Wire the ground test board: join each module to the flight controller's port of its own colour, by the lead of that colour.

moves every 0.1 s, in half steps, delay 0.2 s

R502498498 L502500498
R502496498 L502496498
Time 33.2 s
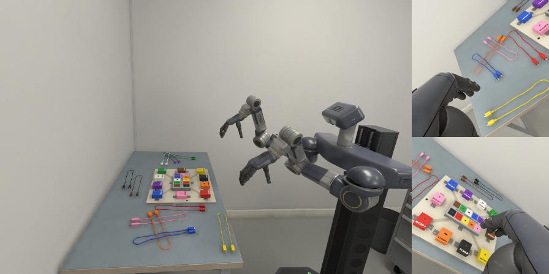C516 R542589566500600500400500494096t515488623i521606624m504606625r487607622l472604602e598601600 L557608461500600500600500506096t515512623i521394624m504394625r487393622l472396602e620604507

R503488497e500490500 L502488498e498490500
R503476497e500478500 L503478497e500478500
R503466497e500470500 L503468497e500468500
R502458498e498462498 L502460498e498462500
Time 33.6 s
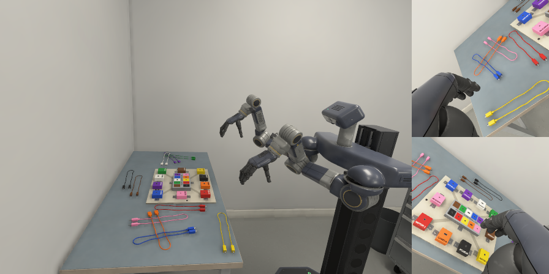C516 R542587566500600500400500494096t515488623i521606624m504606625r487607622l472604602e598600600 L557606461500600500600500506096t515512623i521394624m504394625r487393622l472396602e620603507

R502450498e498456498 L502450498e497456497
R502452498e498456498 L502452498e497458497
R503458497e498462498 L503460497e498462500
R503464497e500466500 L503464497e498466500
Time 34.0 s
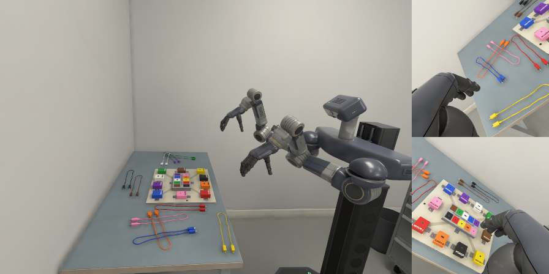C516 R542578566500600500400500494096t515488623i521606624m504606625r487607622l472604602e598591600 L557597461500600500600500506096t515512623i521394624m504394625r487393622l472396602e619594506

R502466498e500468500 L502466498e500468500
R502468498e500472500 L502470498e500470500
R502466498e498470500 L502468498e498470500
R503462497e500464500 L502462498e498464500
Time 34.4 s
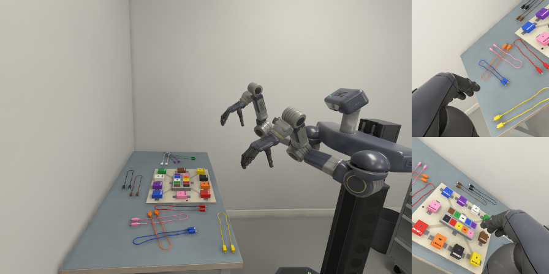C516 R542570566500600500400500494096t515488623i521606624m504606625r487607622l472604602e598583600 L557589461500600500600500506096t515512623i521394624m504394625r487393622l472396602e619586506

R503464497e500466500 L503464497e500464500
R504466499e500468500 L503466497e500466500
R504466499e500470500 L502468498e498468500
R502462498e498466500 L502464498e498466500
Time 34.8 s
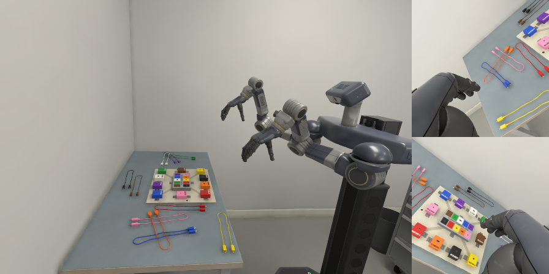C516 R542562566500600500400500494096t515488623i521606624m504606625r487607622l472604602e598575600 L557581461500600500600500506096t515512623i521394624m504394625r487393622l472396602e619578506

R503460497e498462500 L502460498e498462500
R503456497e500458500 L503456497e498458500
R502456498e500458500 L503458497e500458500
R502456498e500460500 L503458497e500458500
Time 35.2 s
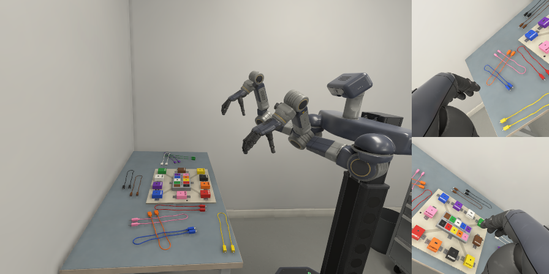C516 R542554566500600500400500494096t515488623i521606624m504606625r487607622l472604602e598567600 L557573461500600500600500506096t515512623i521394624m504394625r487393622l472396602e619570506

R503458497e500460500 L502458498e498460500
R503456497e500458500 L502456498e498460500
R502458498e500460500 L503458497e500460500
R502462498e498464500 L505462497e500462500
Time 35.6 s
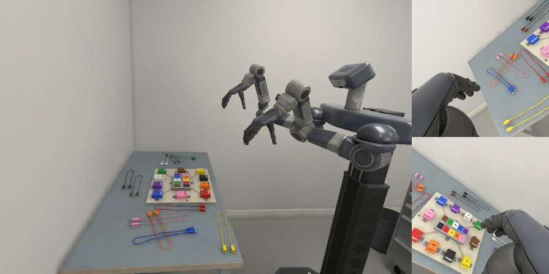C516 R542544566500600500400500494096t515488623i521606624m504606625r487607622l472604602e598557600 L557563461500600500600500506096t515512623i521394624m504394625r487393622l472396602e619561506

R503468497e500470502 L504470499e502468502
R505478497e502478502 L502480498e502476502
R504488499 L502490498
hold
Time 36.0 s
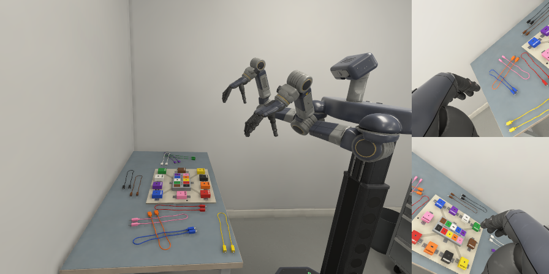C516 R542537566500600500400500494096t515488623i521606624m504606625r487607622l472604602e598549600 L557556461500600500600500506096t515512623i521394624m504394625r487393622l472396602e620552507

hold
hold
hold
L503498497
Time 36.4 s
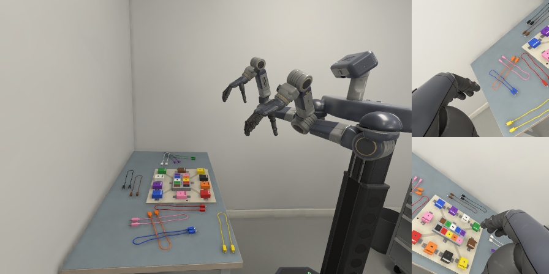C516 R542536566500600500400500494096t515488623i521606624m504606625r487607622l472604602e598548600 L557555461500600500600500506096t515512623i521394624m504394625r487393622l472396602e620551507

R503498497 Le480518489
Le465536482
Le473528484
hold
hold
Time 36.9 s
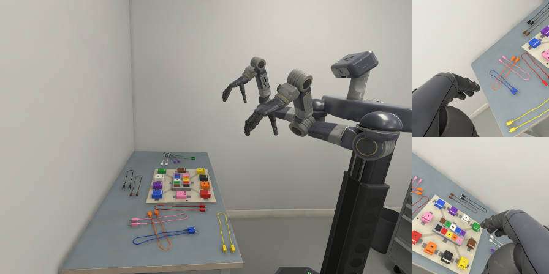C516 R542536566500600500400500494096t515488623i521606624m504606625r487607622l472604602e598548600 L557555461500600500600500506096t515512623i521394624m504394625r487393622l472396602e616555505

hold
B501499500
B505495500
B511489501
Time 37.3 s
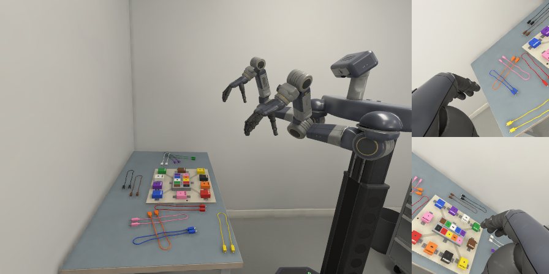C516 R542536566500600500400500494096t515488623i521606624m504606625r487607622l472604602e598548600 L557555461500600500600500506096t515512623i521394624m504394625r487393622l472396602e615556504

B517483502
B523477502
B528471502
B533465503
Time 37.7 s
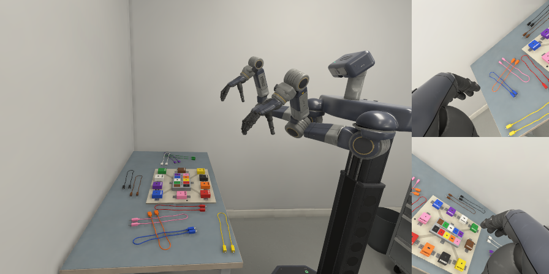C516 R538535569500600500400500494096t515488623i521606624m504606625r487607622l472604602e593548604 L553555464500600500600500506096t515512623i521394624m504394625r487393622l472396602e610556508

B537461503
B541458504
B544456504
B546454504
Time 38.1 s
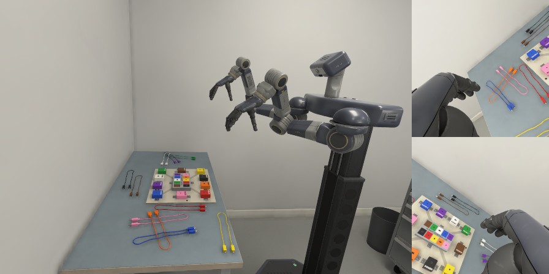C516 R524536580500600500400500493096t515488623i521606624m504606625r487607622l472604602e577548618 L540555476500600500600500507096t515512623i521394624m504394625r487393622l472396602e595556522

B547452504
B547451504
B547452504
B546453504
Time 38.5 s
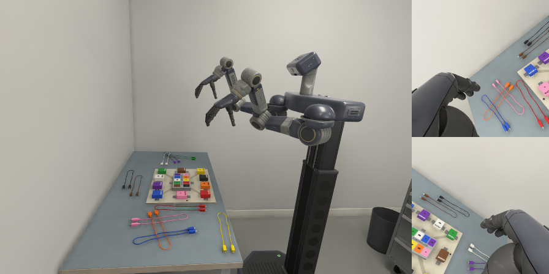C516 R499536600500600500400500491096t515488623i521606624m504606625r487607622l472604602e554548636 L516555496500600500600500508096t515512623i521394624m504394625r487393622l472396602e573556540

B543455504
B540458504
B537462503
B533467503
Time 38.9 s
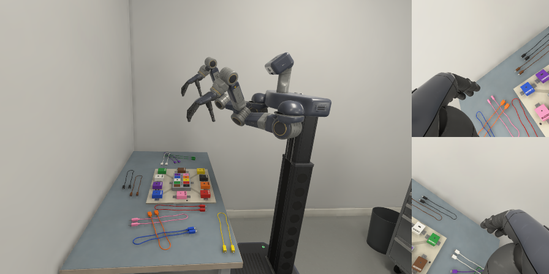C516 R476536618500600500400500490096t515488623i521606624m504606625r487607622l472604602e530548654 L494555514500600500600500510096t515512623i521394624m504394625r487393622l472396602e551556558

B528472502
B523477502
B517482502
B511488501
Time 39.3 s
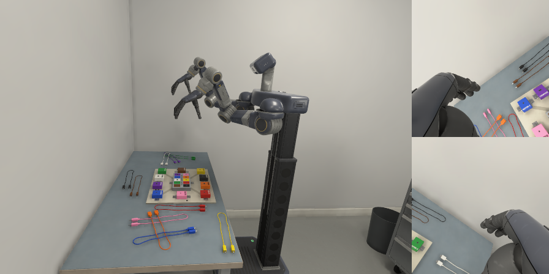C516 R458536630500600500401500489096t515488623i521606624m504606625r487607622l472604602e513548667 L478555526500600500599500511096t515512623i521394624m504394625r487393622l472396602e534556572

B505495500
hold
hold
hold
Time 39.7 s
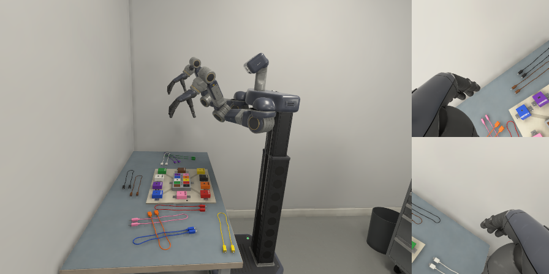C516 R452536635500600500401500489096t515488623i521606624m504606625r487607622l472604602e507548672 L472555531500600500599500511096t515512623i521394624m504394625r487393622l472396602e528556576

hold
hold
hold
hold
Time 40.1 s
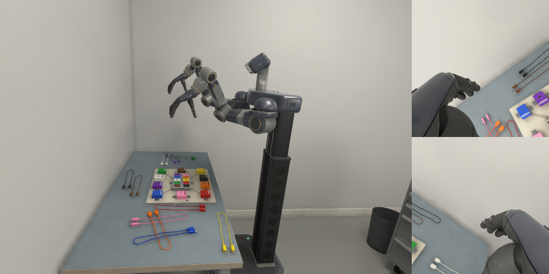C516 R453536634500600500401500489096t515488623i521606624m504606625r487607622l472604602e507548671 L473555530500600500599500511096t515512623i521394624m504394625r487393622l472396602e528556576

hold
hold
R503498497 Li499500500m500504500
Li498500500m500524497r500516501l500505502
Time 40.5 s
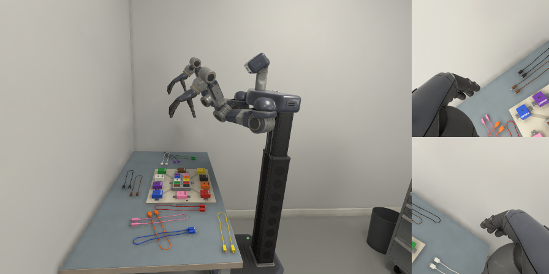C516 R453536635500600500401500489096t515488623i521606624m504606625r487607622l472604602e507548672 L473555531500600500599500511096t515512623i521394624m504394625r487393622l472396602e528556576

Li496500500m501551480r500544493l502529507
Li495500500m502555456r502562465l506558491
Lm502535456r503548448l507559463
Lm501512473r502520457l505533455
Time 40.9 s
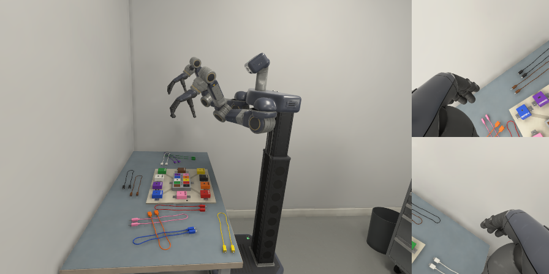C516 R453536635500600500401500489096t515488623i521606624m504606625r487607622l472604602e507548672 L473555531500600500599500511095t515512623i520394624m504409624r487403623l472399604e528556576

Lm501503492r501504480l501507468
L502500498m500501495r500501496l500499489
Lr500500498
Ri499500500m500496500 Lr500500496l500500497
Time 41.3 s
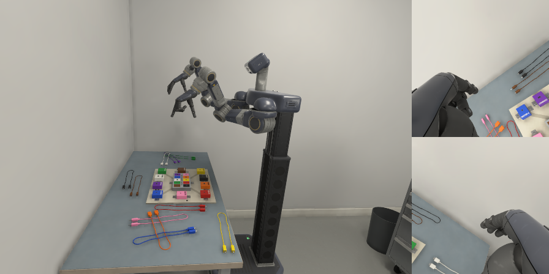C516 R453536635500600500401500489096t515488623i521606624m504606625r487607622l472604602e507548672 L473555531500600500599500511071t515512623i515396624m506456578r490459571l479461565e528556576

Ri497500500m500476497r500484501l500495502 Lr500499497l500500498
Ri496500500m501449480r500456492l502471507 Lr500500498l500500498
Ri495500500m502445456r502438465l506442491 Lr500500499
Rm502465456r503452448l507441463
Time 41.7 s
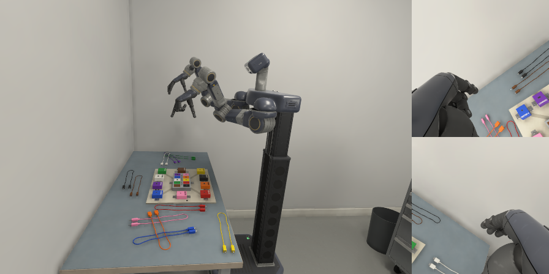C516 R453536635500600500401500489096t515488623i521606624m504604625r487606622l472604602e507548672 L473555531500600500599500511071t515512623i515396624m506456574r490460568l479461561e528556576

Rm501488473r502478457l505467455
Rm501497492l501493466
Rm500499495r500500495l500500489
Rr500500498l501500496
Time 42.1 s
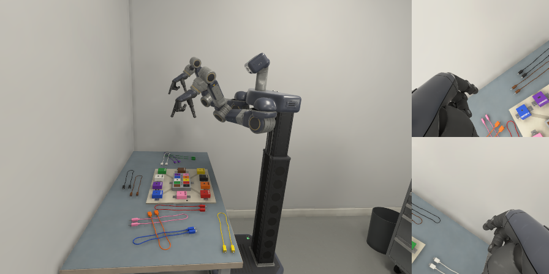C516 R453536635500600500401500489072t515488623i515605624m506545579r490540574l479538574e507548672 L473555531500600500599500511071t515512623i515396624m506456574r490460566l478461560e528556576

Rr500500498l500500498
Rl500500498
Rr500500498l500500499
hold
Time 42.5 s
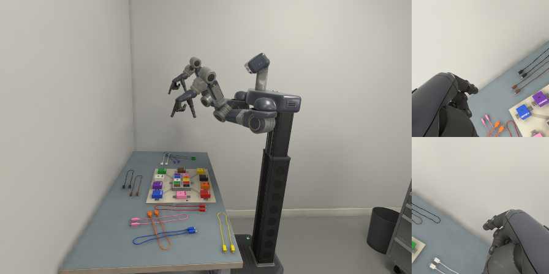C516 R453536635500600500401500489072t515488623i515605624m506544574r490539568l479539560e507548672 L473555531500600500599500511071t515512623i515396624m506456574r490460566l478461560e528556576

Rr500501499
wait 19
L501498496
L500496492498500502500
L498492483495498505500e488510491
L495490476494498509500e481518485
L492488472492498510500e476520480
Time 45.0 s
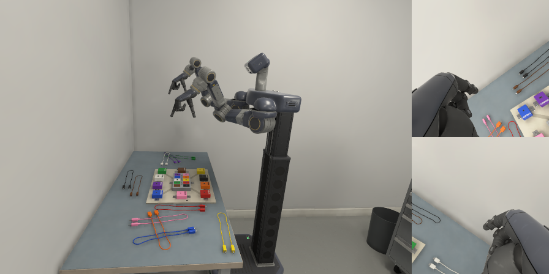C516 R453536635500600500401500489072t515488623i515605624m506544574r490540566l479539560e507548672 L472555530499600498599501511071t515512623i515396624m506456574r490460566l478461560e528556576

L491484465487498512500e473520475
L490480461485498513500e466526468
L490480455482498515500e462534461
L488478450479498514500e461534454
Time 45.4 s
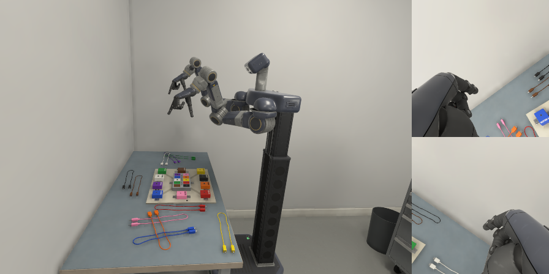C516 R453536635500600500401500489072t515488623i515605624m506544574r490540566l479539560e507548672 L469551523491599490599510512071t515512623i515396624m506456574r490460566l478461560e523560572

L489476448474500515500e460540448
L489478448470500514500e461542438
L489480448469502512500e462546432
L491482449465504509500e465548425
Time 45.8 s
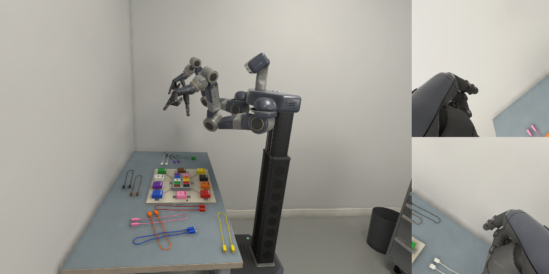C516 R453536635500600500401500489072t515488623i515605624m506544574r490540566l479539560e507548672 L466546512481594472597523510071t515512623i515396624m506456574r490460566l478461560e514568562

L492488451462504506500e471552418
L490492453458506503500e479554411
L490502455457510499500e486554405
L491514459457512492500e495556401
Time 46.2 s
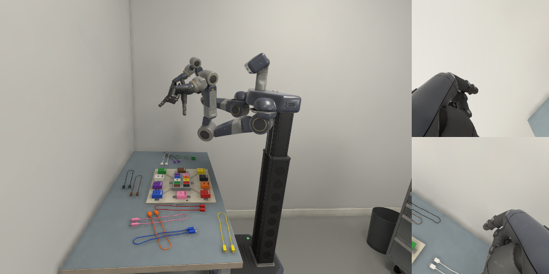C516 R453536635500600500401500489072t515488623i515605624m506544574r490540566l479539560e507548672 L463542500475581448596530500071t515512623i515396624m506456574r490460566l478461560e506578545

L490526461456512486500e505556397
L492538463457514482500e517556397
L493554466460518477500e528554400
L495570466464520469500e540554402
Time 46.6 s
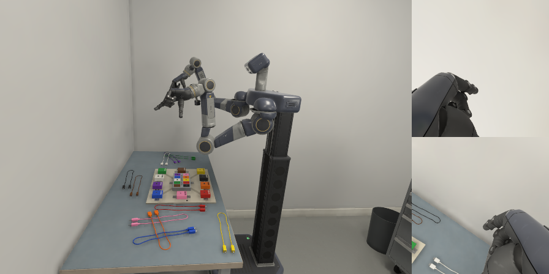C516 R453536635500600500401500489072t515488623i515605624m506544574r490540566l479539560e507548672 L460546491474561425597519482071t515512623i515396624m506456574r490460566l478461560e505590523

L499586467467522464500e551552407
L505600470472524461500e562550413
L514612474479524458500e568548423
L524620477487524456500e574544434
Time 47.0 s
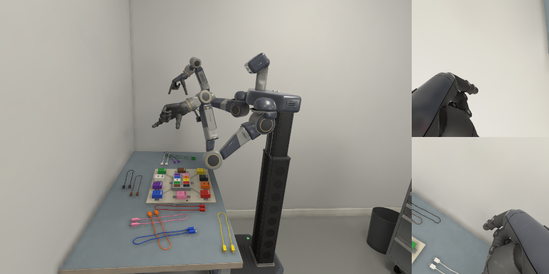C516 R453536635500600500401500489072t515488623i515605624m506544574r490540566l479539560e507548672 L458563483474545414593487466071t515512623i515396624m506456574r490460566l478461560e514602502

L532622476497524458500e576538443
L540620476507520461500e576532451
L547614474516512463500e574524461
L549602472525504469500e569518468
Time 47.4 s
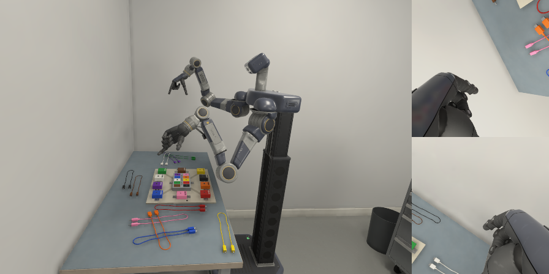C516 R453536634500600500401500489072t515488623i515605624m506544574r490540566l479539560e507548672 L464590478473546416576456452071t515512623i515396624m506456574r490460566l478461560e530612486

L552590469532498474500e566514472
L554578467535492479500e561510475
L554566467538486484500e558508478
L554558469542482487500e555506482
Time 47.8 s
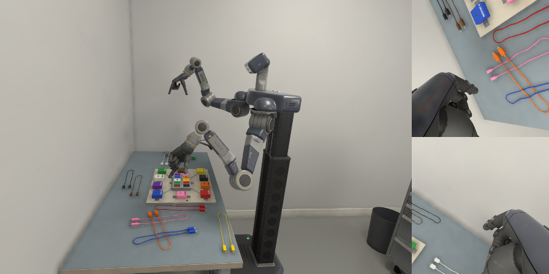C516 R453536634500600500401500489072t515488623i515605624m506544574r490540566l479539560e507548672 L475613472484567427564451441071t515512623i515396624m506456574r490460566l478461560e547617479

L553548473541480489500e552502487
L553540481541478491500e549502490
L551532485539478492500e546504494
L548526488538480496500e544504497
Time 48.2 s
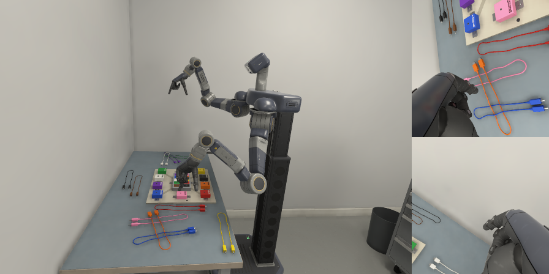C516 R453536634500600500401500489072t515488623i515605624m506544574r490540566l479539560e507548672 L487626467500587451568464437071t515512623i515396624m506456574r490460566l478461560e560619475

L543520493535482498500e543502501
L540516495533482499500e538502504
L536510496531482501500e534502505
L531506499529484500500e530502505
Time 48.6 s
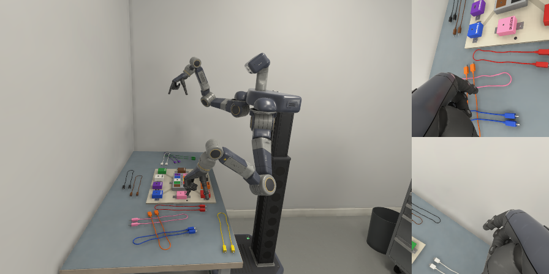C516 R453536634500600500401500489072t515488623i515605624m506544574r490540566l479539560e507548672 L497632466508597478577480440071t515512623i515396624m506456574r490460566l478461560e570620475

L527504500524486501500e526500504
L523502499520488500500e523502505
L521500498518490502500e517502506
L516500500516492502500e515502505
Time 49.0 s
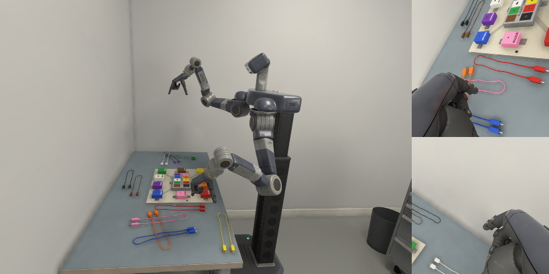C516 R453536634500600500401500489072t515488623i515605624m506544574r490540566l479539560e507548672 L503633466509600497584491446071t515512623i515396624m506456574r490460566l478461560e578620477

L513500499512492501500e511500505
L510498500508494502500e508500502
L508498502506498501500e506500501
hold
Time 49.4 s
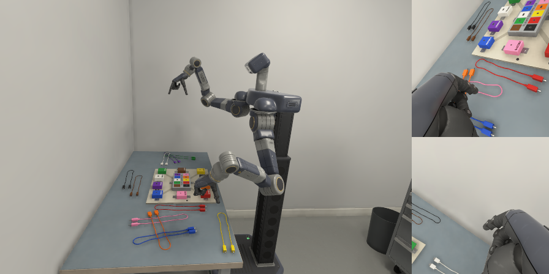C516 R453536634500600500401500489072t515488623i515605624m506544574r490540566l479539560e507548672 L507634467507599511588499452071t515512623i515396624m506456574r490460566l478461560e581621478

hold
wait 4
L504498499
hold
L502498500
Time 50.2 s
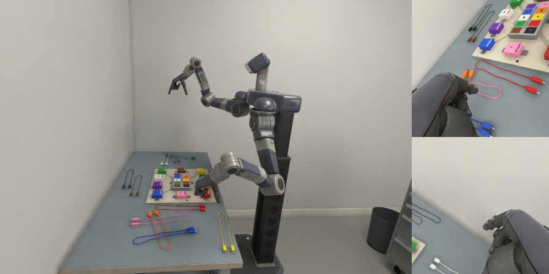C516 R453536634500600500401500489072t515488623i515605624m506544574r490540566l479539560e507548672 L507633467507599512588500452071t515512623i515396624m506456574r490460566l478461560e582621478

hold
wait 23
R484504515494502499500t500503501i500492502e508500508
R465516529488502499500t500511502i500483502e518502518
R453544537486504499500t500511501i500484501e532512532
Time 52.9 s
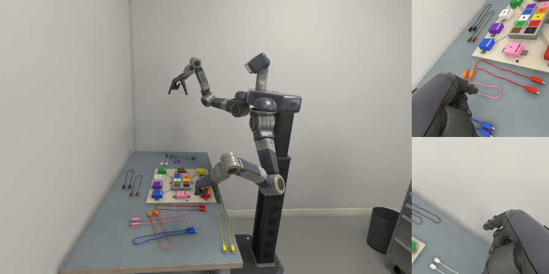C516 R453536634500600500401500489072t515488623i515605624m506544574r490540566l479539560e507548672 L507633467507599512588500452071t515512623i515396624m506456574r490460566l478461560e582621478

R448574542484504498500t500513500i500489500e535528534
R452596541484504500500t500510500i500490500e525556526
R458604534485504501500t500511500i500488500e517576514
R464608525489504502500t500513500i500489500
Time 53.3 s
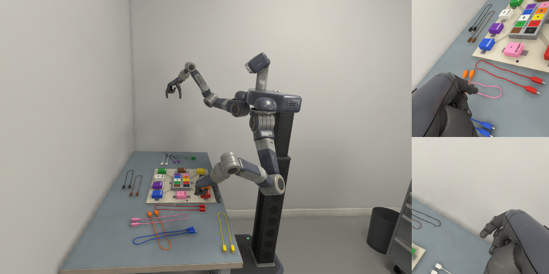C516 R443545641502599490400501491050t515500625i515588625m506544574r490540566l479539560e513551678 L507633467507599512588500452071t515512623i515396624m506456574r490460566l478461560e582621478

R471610520492502500500i500488500
R477612520492502500500t500510500i500495500
R480612518494502501500t500509500i500494500
R482614515494502501500t500510500i500496500
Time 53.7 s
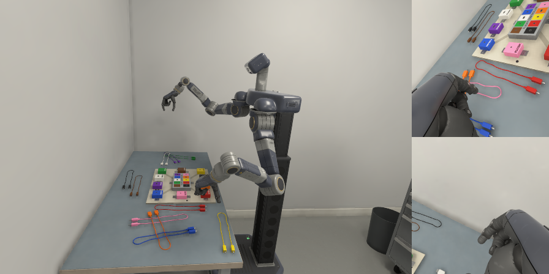C516 R434570647502598481400500494030t515514625i515575626m506544574r490540566l479539560e516568679 L507633467507599512588500452071t515512623i515396624m506456574r490460566l478461560e582621478

R485614511t500510498i501485497m500500499r500500499l500500499
R490614510496502501500t500502500i500498500m501500500
R492616508t501510498i501491498m500500499
R492616508498502500500t500499501i499506501m500500501e523552479
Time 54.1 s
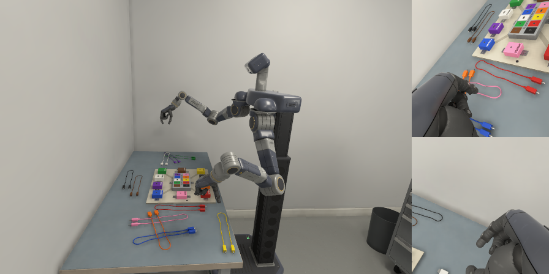C516 R429595650502597476400500495014t515525624i516566625m506543574r490540566l479539560e521585676 L507633467507599512588500452071t515512623i515396624m506456574r490460566l478461560e582621478

R492614507498500500500r500500501l501500501e521544480
R495614505498500502500e518544475
R497616503e516544473
R500612502e512538472
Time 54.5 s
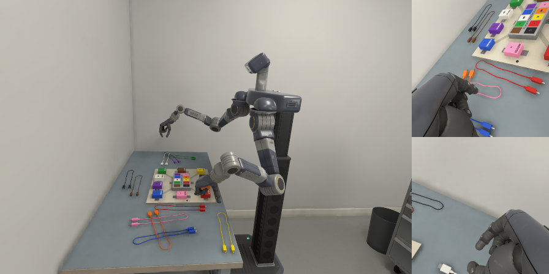C516 R427622652502596473400501496011t515528624i515565625m506543574r490540566l479539559e526597672 L507633467507599512588500452071t515512623i515396624m506456574r490460566l478461560e582621478

R500606500e508532473
R500592500e503524478
R502572500e500516482
R502538500
